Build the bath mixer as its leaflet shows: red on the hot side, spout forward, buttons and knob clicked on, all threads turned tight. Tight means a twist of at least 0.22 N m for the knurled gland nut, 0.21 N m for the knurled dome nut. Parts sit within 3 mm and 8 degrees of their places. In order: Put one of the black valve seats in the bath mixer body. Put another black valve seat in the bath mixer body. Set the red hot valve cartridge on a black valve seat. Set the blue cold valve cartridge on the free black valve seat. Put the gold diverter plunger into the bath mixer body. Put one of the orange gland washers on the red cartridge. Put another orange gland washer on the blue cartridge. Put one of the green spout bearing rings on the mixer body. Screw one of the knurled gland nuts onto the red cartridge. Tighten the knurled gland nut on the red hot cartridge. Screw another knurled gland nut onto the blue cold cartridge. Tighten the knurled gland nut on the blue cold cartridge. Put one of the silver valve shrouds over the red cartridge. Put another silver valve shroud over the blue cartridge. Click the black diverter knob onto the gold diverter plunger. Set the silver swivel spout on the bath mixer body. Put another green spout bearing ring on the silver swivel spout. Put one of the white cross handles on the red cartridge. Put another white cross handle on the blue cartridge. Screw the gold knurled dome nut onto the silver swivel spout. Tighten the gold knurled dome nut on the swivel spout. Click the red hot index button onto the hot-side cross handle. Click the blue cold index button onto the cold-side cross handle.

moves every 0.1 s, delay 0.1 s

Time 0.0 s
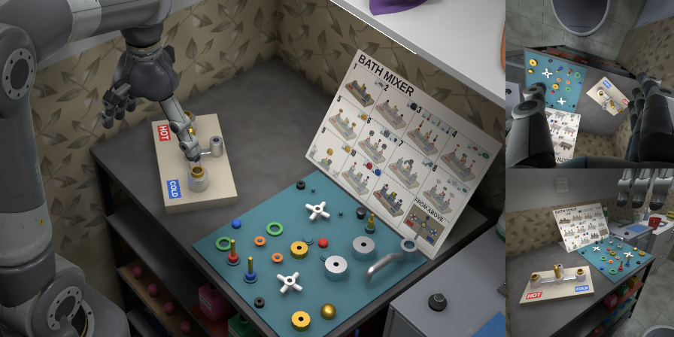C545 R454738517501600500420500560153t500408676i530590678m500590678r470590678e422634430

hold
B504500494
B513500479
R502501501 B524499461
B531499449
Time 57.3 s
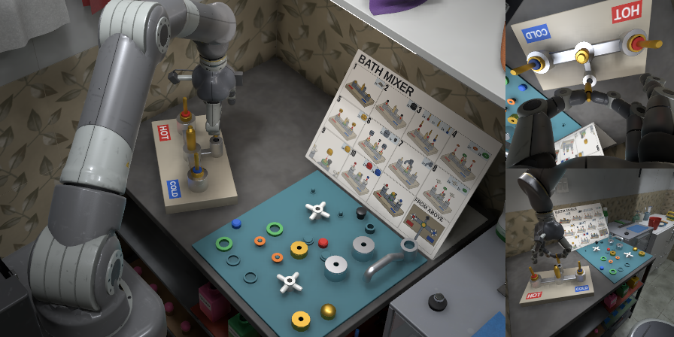C545 R478803596501600499504501600006t500483658i530595676m500512660r470595676e451683516

hold
hold
hold
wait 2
R500501500
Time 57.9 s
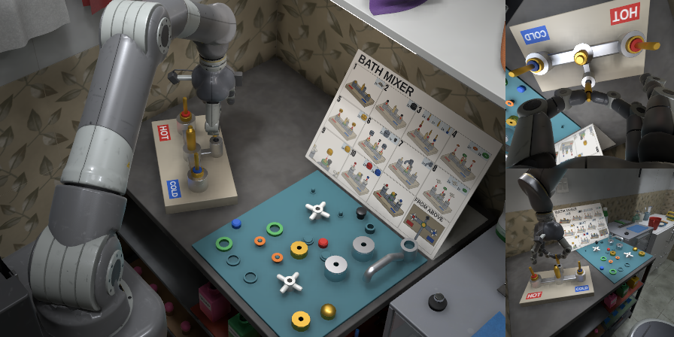C545 R478803596500600500504500600006t500483658i530595676m500512660r470595676e452683515

R500503500501500499500
R500505499502500498500
R500505499503500498500
R500505500
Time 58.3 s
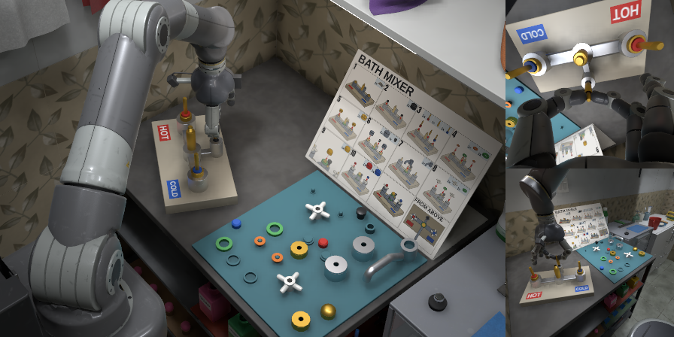C545 R478805596502600503504497600006t500483658i530595676m500512660r470595676e451682515

R501505500
R500505500
R500505500
R500505500
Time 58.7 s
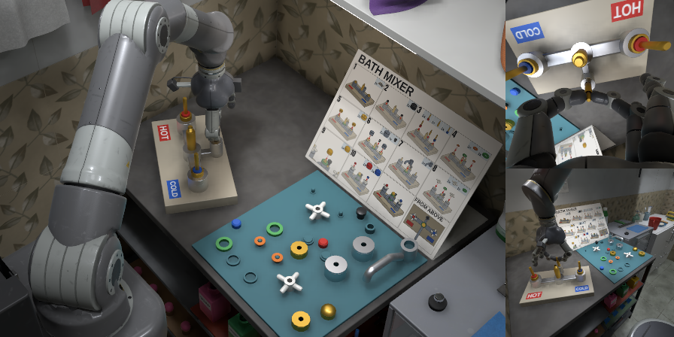C545 R478807596502600503504497600006t500483658i530595676m500512660r470595676e451683516

R500505500
R500505500
R500505499
R500505499
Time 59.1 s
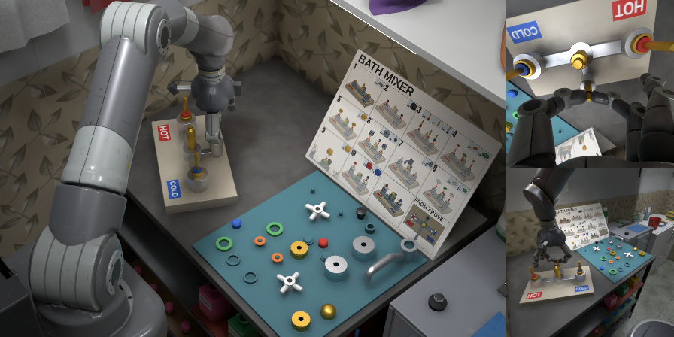C545 R478810596502600503504497600006t500483658i530595676m500512660r470595676e452684516

R500505500
R500505500
R500505500
R500505500
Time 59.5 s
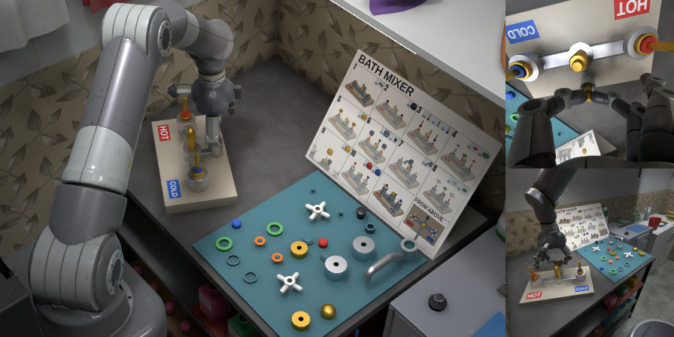C545 R478813596502600503504497600006t500483658i530595676m500512660r470595676e452686517

R500505500
R500504500
hold
hold
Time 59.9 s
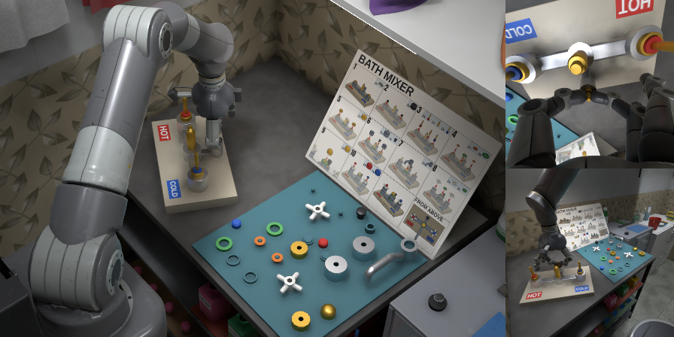C545 R478814596502600503504497600006t500483658i530595676m500512660r470595676e452687518

hold
R500500500t500503499m500496498
Rt500499500m500499500
Rt500498500m500502500
Rt500497500m500503500
